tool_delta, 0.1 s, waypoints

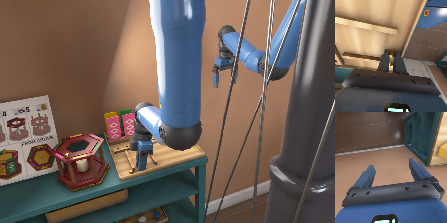R 247 446 1178, 0 100 0, -91 0 -42, 94. L -134 629 813, -16 99 -7, 38 0 -93, 14. Base. Camera 1450, -2 44 90, 100 5 0

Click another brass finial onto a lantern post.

R500501500 L497500485500500500486 B499500500
